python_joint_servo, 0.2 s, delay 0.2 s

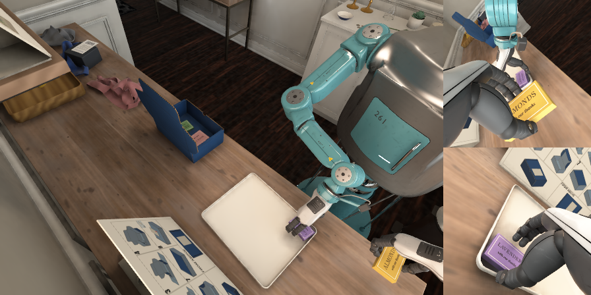R joints 72 -1 -88 88 26 -86 83, 480 98 828, 0 0 -100, 99 12 0, 56, tips 15 11 125, 21 82 125, 4 82 125. L joints 42 79 -32 124 102 -64 -32, 392 276 955, 0 0 -100, -37 93 0, 44, tips 16 -14 125, 22 -73 126, 4 -74 125. Torso joints 269. Base. Camera 840 221 1575, -28 -54 -80, -90 43 3
right.servo_j([1.252, -0.015, -1.538, 1.542, 0.450, -1.500, 1.442])
right.gripper.move(0.056)
right.move_thumb(0.015, 0.011, 0.125)
right.move_index(0.021, 0.082, 0.125)
right.move_middle(0.004, 0.082, 0.125)
left.servo_j([0.738, 1.384, -0.555, 2.169, 1.785, -1.121, -0.559])
left.gripper.move(0.044)
left.move_thumb(0.016, -0.014, 0.125)
left.move_index(0.022, -0.073, 0.126)
left.move_middle(0.004, -0.074, 0.125)
torso.move(0.269)
base.move(0.000, 0.000, 0.000)

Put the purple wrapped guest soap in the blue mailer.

right.servo_j([1.260, -0.031, -1.523, 1.472, 0.460, -1.458, 1.405])
right.gripper.move(0.058)
right.move_thumb(0.015, 0.010, 0.125)
right.move_index(0.021, 0.083, 0.126)
right.move_middle(0.004, 0.083, 0.125)
left.gripper.move(0.029)
left.move_thumb(0.018, -0.038, 0.120)
left.move_index(0.021, -0.058, 0.122)
left.move_middle(0.004, -0.065, 0.123)
